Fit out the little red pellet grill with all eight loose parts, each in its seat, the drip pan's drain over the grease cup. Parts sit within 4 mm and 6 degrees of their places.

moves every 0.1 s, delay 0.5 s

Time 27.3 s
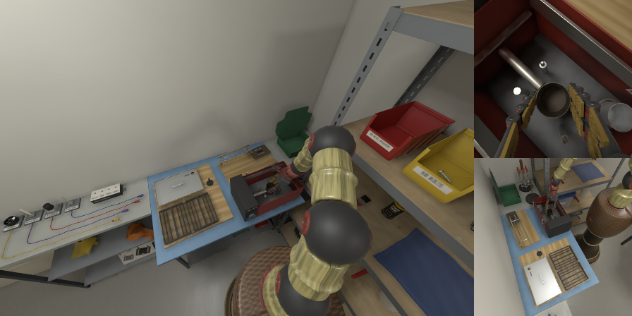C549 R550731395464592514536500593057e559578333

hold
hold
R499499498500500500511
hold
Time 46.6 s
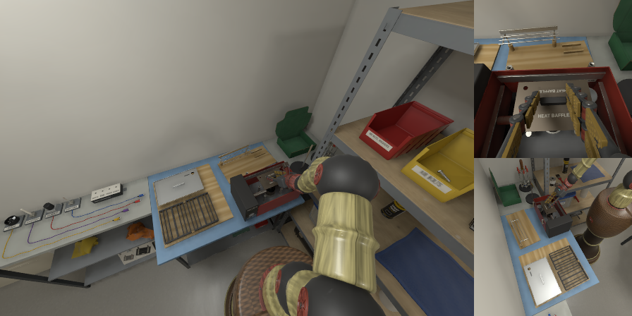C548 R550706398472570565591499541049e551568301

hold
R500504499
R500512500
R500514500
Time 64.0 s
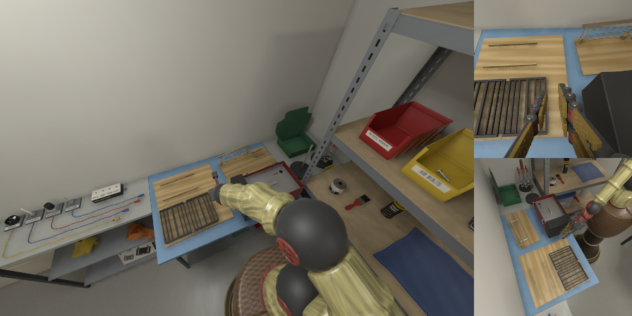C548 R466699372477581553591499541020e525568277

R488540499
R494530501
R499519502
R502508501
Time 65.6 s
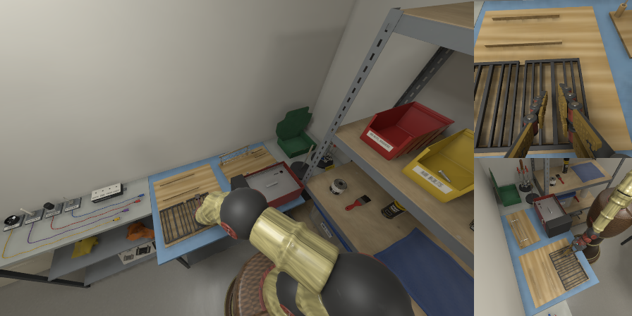C548 R445732363477582552591500541020e502586292

R498524504
R498523505500500501480e485519515
R500519503
R501513502
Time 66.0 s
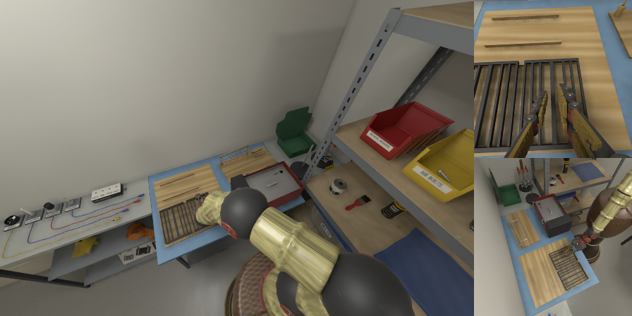C548 R445732363477582552591500541020e502586292

R501505500
R502501499
hold
hold
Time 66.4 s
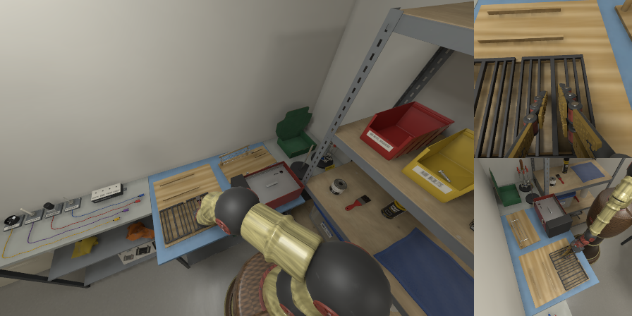C549 R444741366476582552591500542020e497592296

hold
hold
R501490500
R501479500
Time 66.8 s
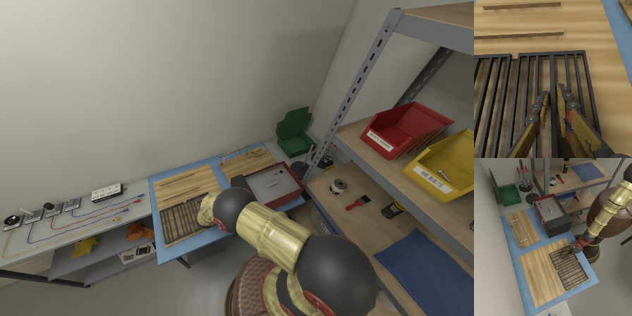C549 R444745366475581553591501542012e496596298

R501463502501500500500
R504451501
R509443503
R514441505
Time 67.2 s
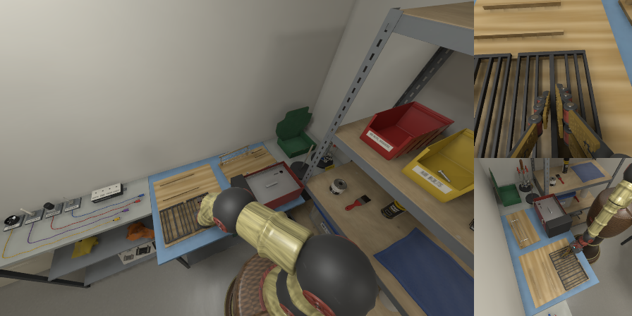C548 R444745366475581553591501542010e496596298

R520443509
R525446511
R532451514
R538456516
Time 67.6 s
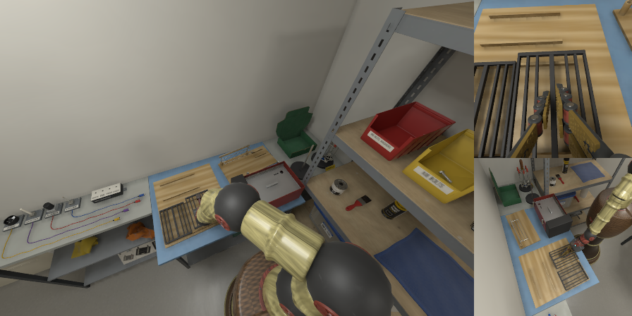C549 R445732366476582552591500542010e501581294

R543462518502501501500e528479491
R546466519
R548471520
R549474521
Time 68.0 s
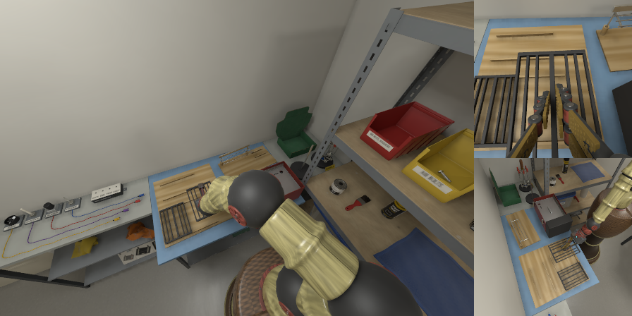C549 R454711369475582552591500542010e511565290

R550477523
R551480524
R552486524
R554493523e511512499
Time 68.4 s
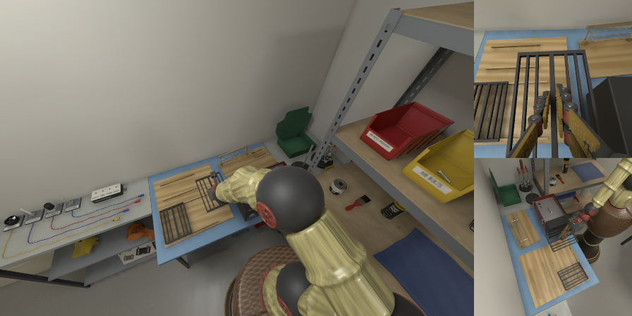C549 R468699375475581553591501542010e521560285

R555499519e508506510
R556503517e508503515
R556507513e509504516
R556507512e510503520
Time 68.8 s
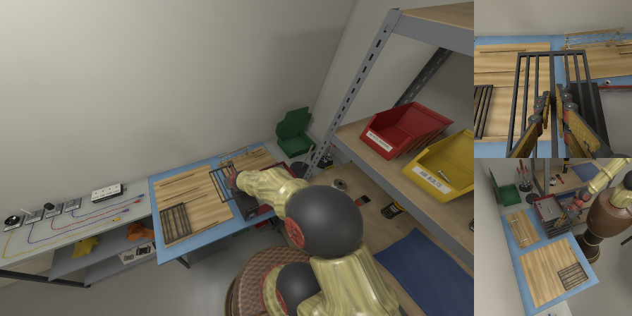C549 R487691384475581553591501542010e531562277

R556506511e512502523
R556507510
R555510509
R555510508500501500500
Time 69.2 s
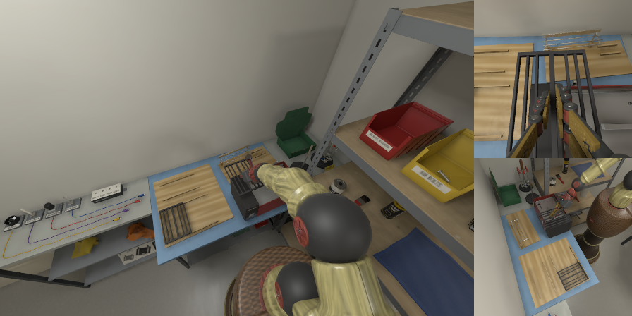C549 R509691392474581553591501542010e535566277

R555509509
R554509509
R549510508
R542509506
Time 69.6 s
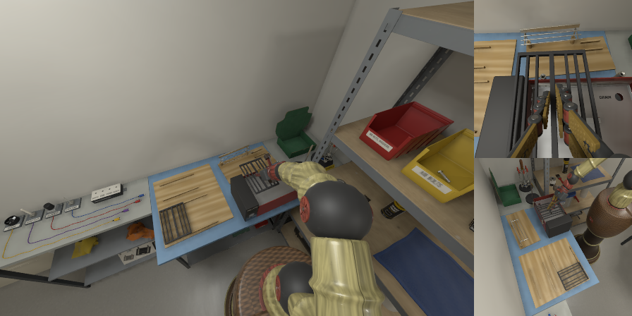C549 R531696397474581553591501542010e540568284

R530506503
R519503502
R508500500
hold
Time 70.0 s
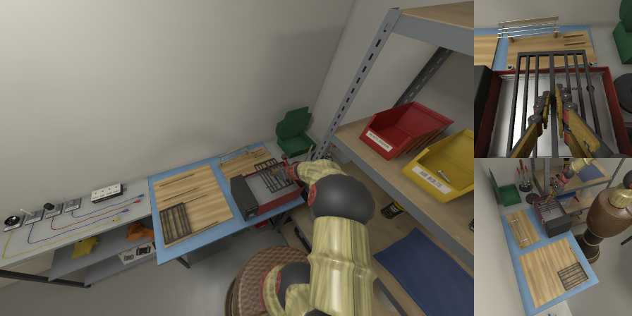C549 R553701401474581553591502542010e548573292

hold
hold
hold
Re508478521
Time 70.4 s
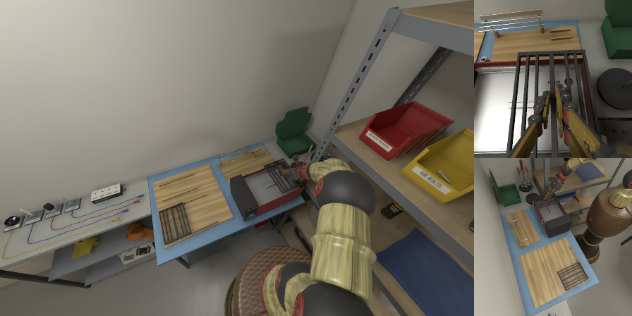C549 R567706403474581553591501542010e553578296

R499496498
R498496497
hold
hold
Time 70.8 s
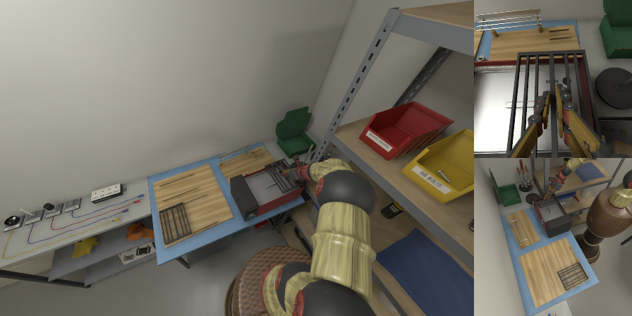C549 R568706403475581553591501541010e554578297

hold
R499502497500501499500
R498508496499501498500
R498512496
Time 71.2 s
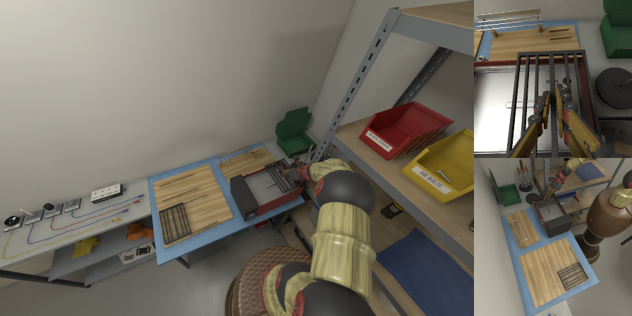C549 R567706403475581553591501541010e553578296

R499510497
R500509498
R501508498
R501506499
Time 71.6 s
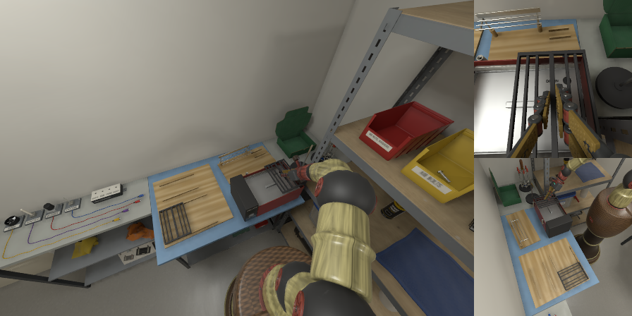C549 R567707403476581553591500541010e553578297

R501505498
R500502498
hold
hold
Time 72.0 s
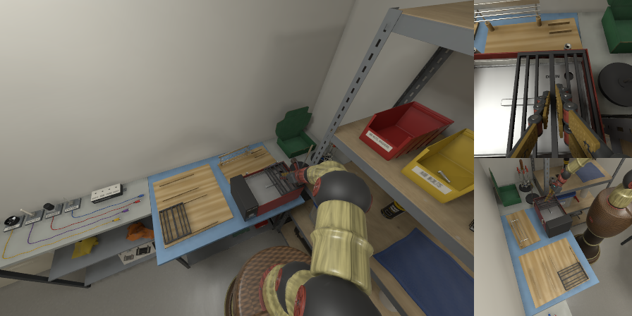C549 R567713402477582553591500541010e554581298

hold
hold
R499499499500500500510
R499499499500500500509
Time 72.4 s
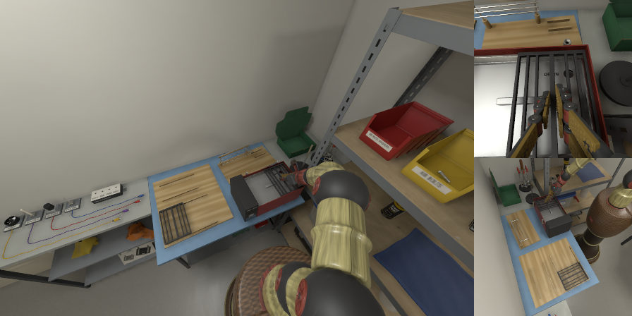C549 R567716402477582553591500541010e555583300

Re504489514
Re504489513
Re503491510
hold
R499493498
R500483498
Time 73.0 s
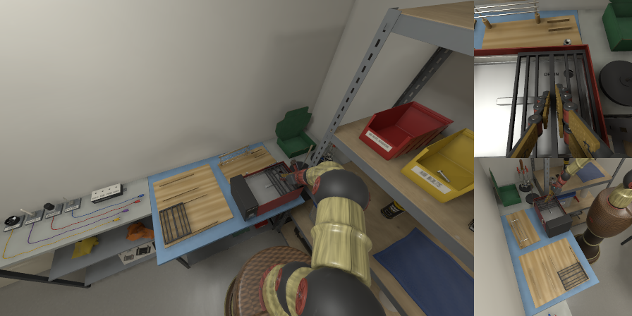C549 R567716403477582553591500541010e555583301

R494475498
R482472496
R467473494
R454476493
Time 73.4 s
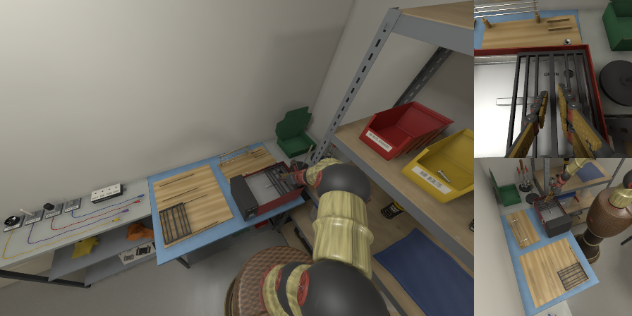C549 R567716402477582553591500540019e556580303

R446480491500500500500
R443482491
R443484490
R444484490
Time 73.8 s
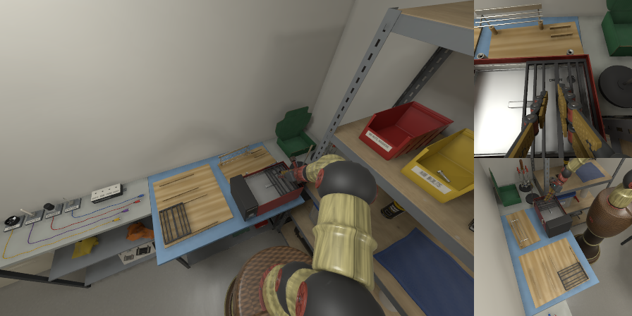C549 R563707402477582553591500540019e553574300

R445484489
R444485489
R444486488
R444486487501499501500
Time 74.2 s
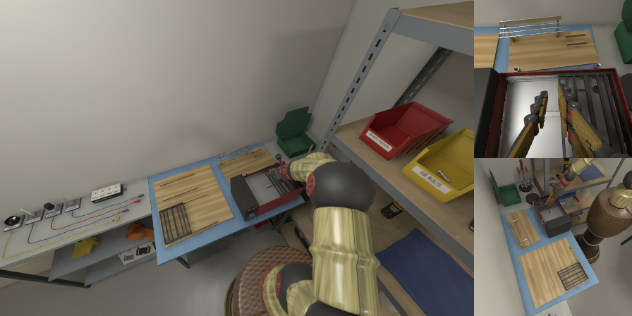C549 R542699399478582553592499540019e545566294

R445486486
R445487484
R446489482
R447492479
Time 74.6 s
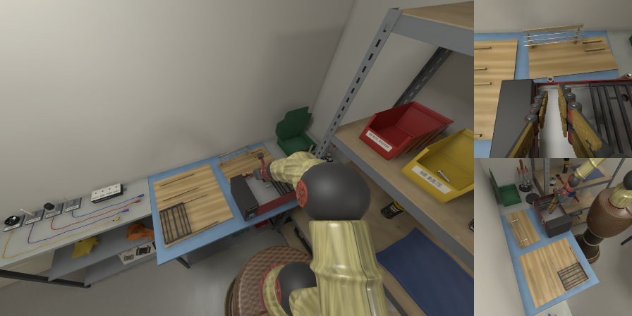C549 R519693396478582553592499540019e537560289

R448495476
R450500472
R453508468
R456514467
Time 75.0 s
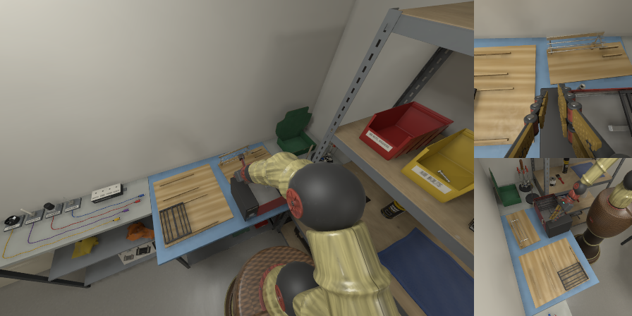C548 R496688390478581554592499540019e531556285

R458520468
R458524470
R458527472
R458528474
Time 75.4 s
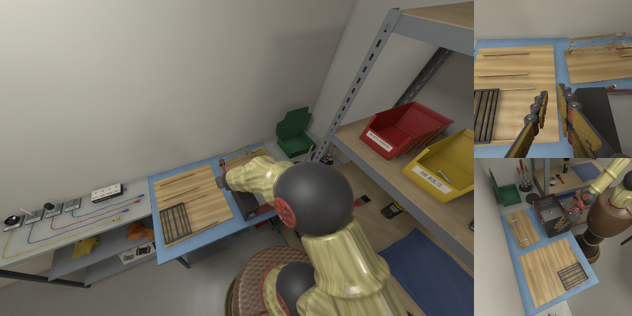C549 R474688380478581554592499540019e525553283

R458528475
R457529476499499500500
R457529478
R457530479
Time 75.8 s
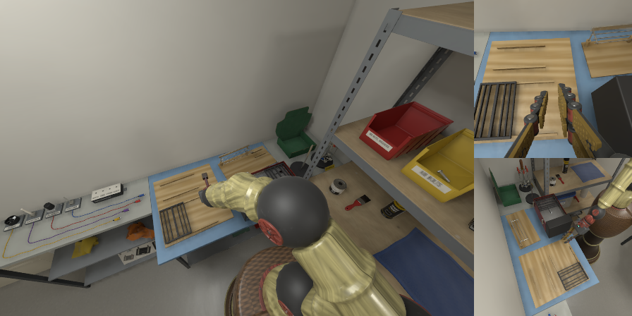C548 R456697368477581554592499540019e519560282

R457530479
R457530480
R459529481
R463528484
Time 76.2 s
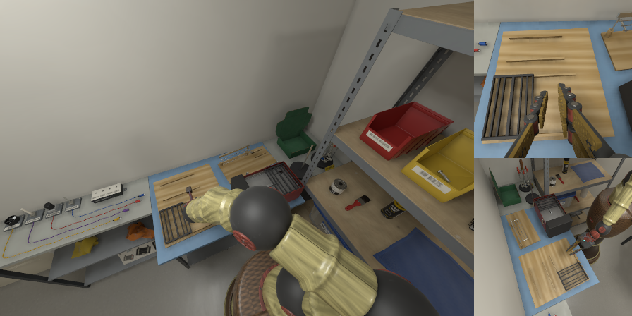C548 R438709358478582553591499540019e508570283

R471523488
R480517492
R489509496
R497503498
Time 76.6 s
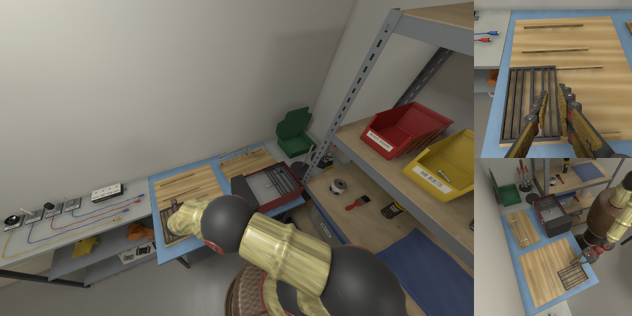C548 R420723350478582553591498540019e493581284

hold
hold
R501498500
hold
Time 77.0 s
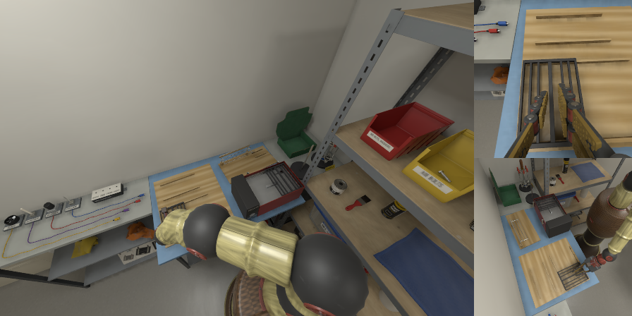C548 R409733346478582553591499541019e482591284

R502499500
hold
R502498500
hold
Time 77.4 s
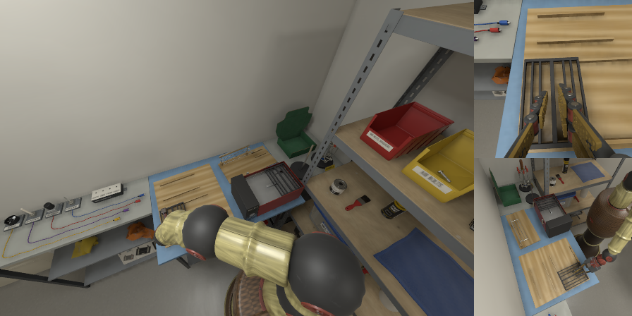C548 R408733346477582553591499541019e482592284

hold
R500506502
R498515505499500501500
R498522506
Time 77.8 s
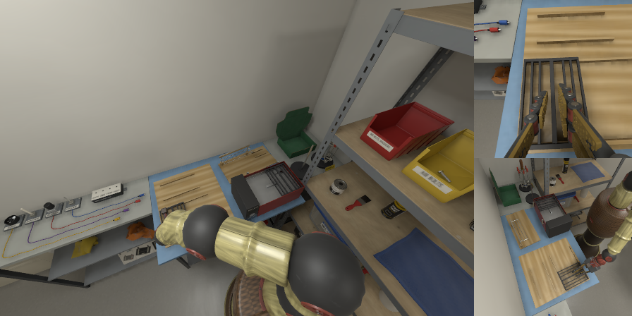C548 R409733346477582553591499541019e482592285

R498521506500499501481
R500518504
R501513502
R501506500
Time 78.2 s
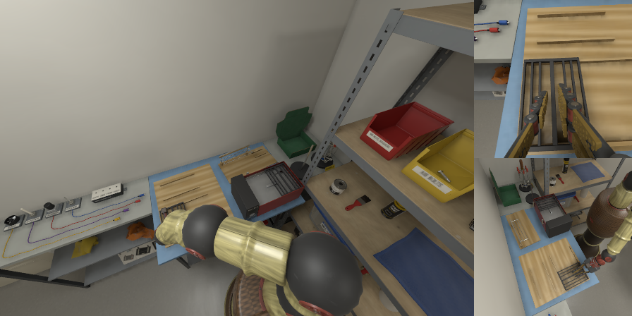C548 R408735347477582553591499541019e481593285

hold
hold
hold
hold
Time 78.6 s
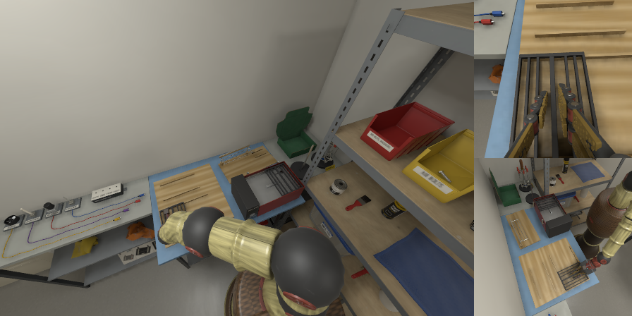C549 R407744349476582552591500542017e479602287

hold
hold
hold
hold
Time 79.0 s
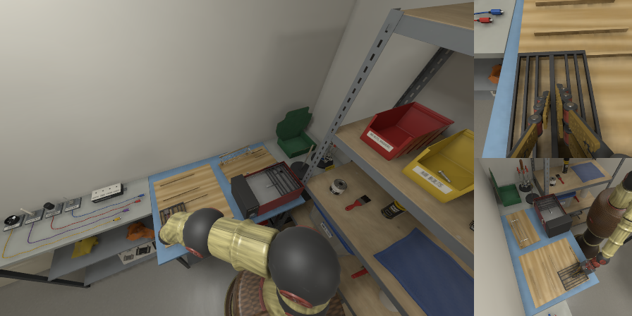C548 R407745349476582552591501542010e479603288

R502489499
R504478500
R509463506
R518452511
R528450518500501500500
R534451523499501500500
R537455526499501499500
R538456527
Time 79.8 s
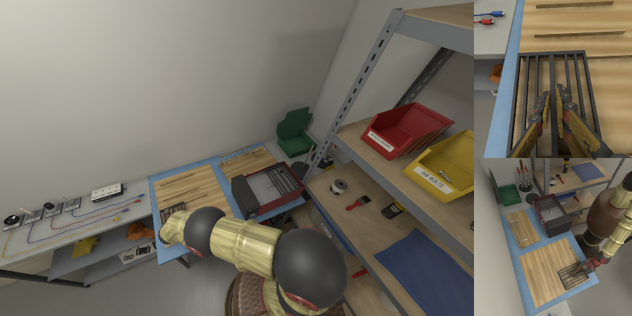C549 R408741349476582552591500542010e481600287

R540459527500501499500
R541460526
R543460526500501500500
R545462526500501500500
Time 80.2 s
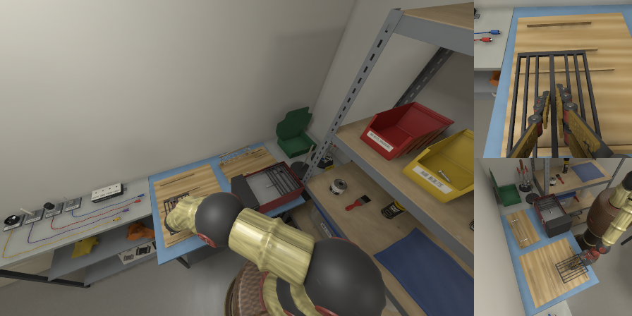C548 R419724356476583550591501542010e489585288

R547465525
R550469523500501499500
R553472521
R555477519
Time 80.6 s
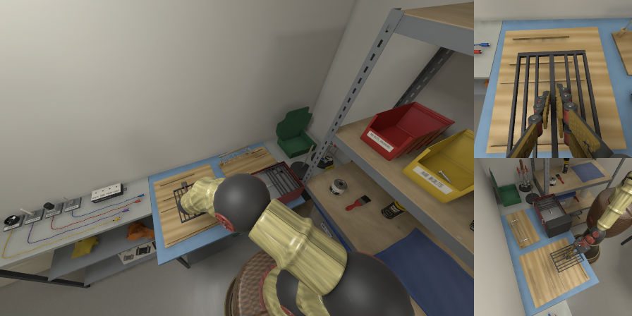C549 R435709366477584549591501542010e500570290

R557482516
R559485514
R560489512501501500500
R560492510502501500500
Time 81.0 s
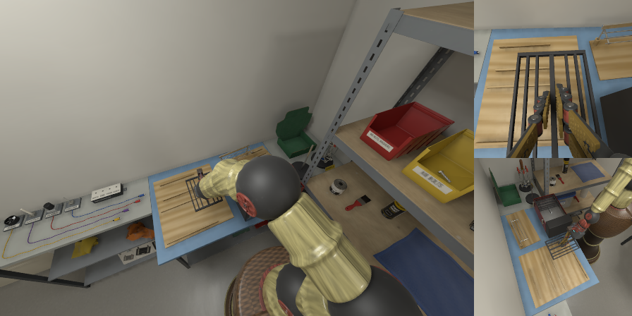C549 R454698375477585548591501542010e511559291

R560496508502501500500
R560497507502501500500
R561501506502501500500
R560504506502501500500
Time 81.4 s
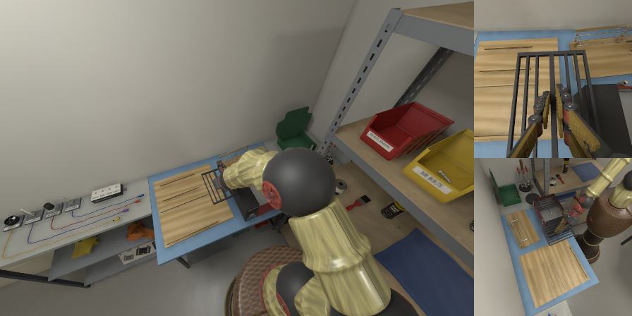C549 R477692381477584548591501541010e521552290

R560508505502501500500
R558510505
R551516502501501500500
R542519502e512516515
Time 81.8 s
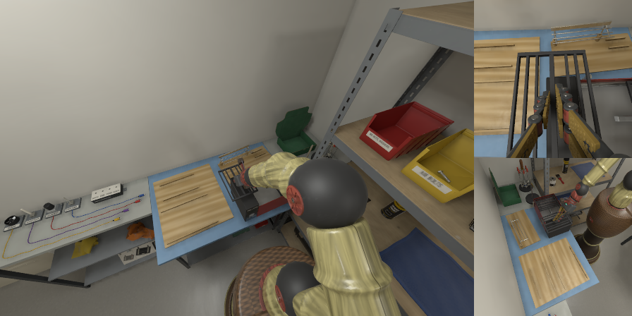C549 R501692385476583550591501541010e531554285

R527520500e509513518
R514516500e505509516
R504508498
hold
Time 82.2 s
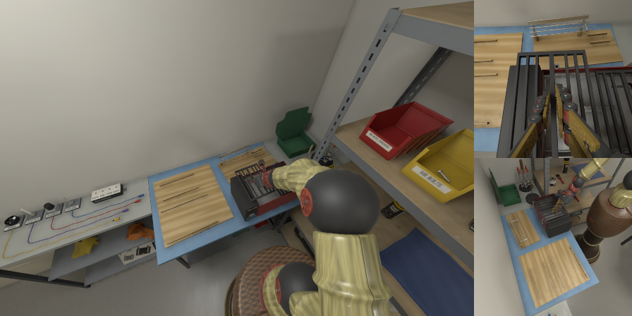C549 R524697387476582552591501541010e537559284

hold
hold
hold
hold
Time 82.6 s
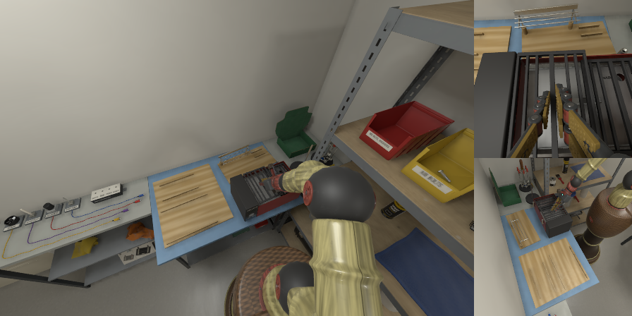C549 R534705387476582552591501540010e541564289

R500497500
R499497500
hold
hold
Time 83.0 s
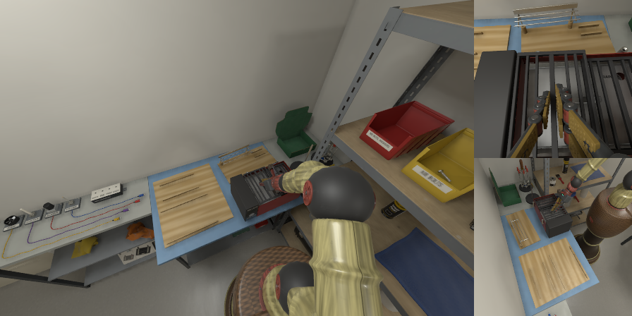C549 R534705387477582552591500540010e541564290

hold
R500503499501500500500
R499510499e500509508
R499513498501501499500
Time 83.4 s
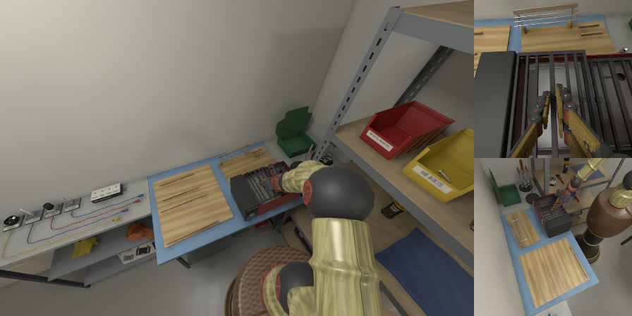C549 R533705388477582552591501540010e541565290

R500510498e500509508
R500509498501500500500e500507509
R500508498
R500509498
R500506498
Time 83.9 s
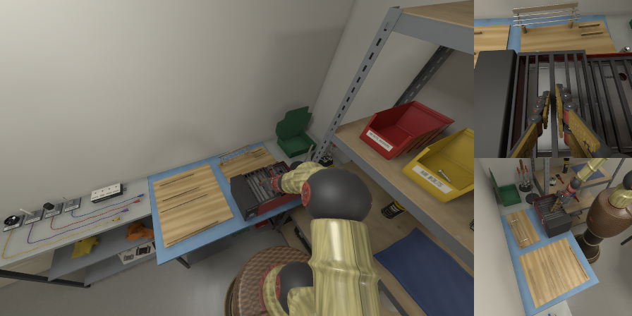C549 R533708388477582553591500540010e541567291

hold
hold
R500501498500500500510
R500501498500500500509
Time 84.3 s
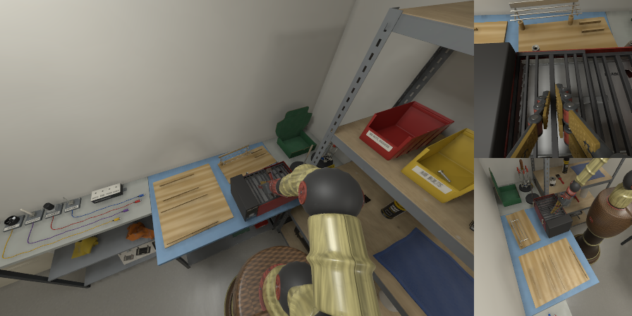C549 R533713388477581553592499540010e542570293

hold
hold
hold
hold
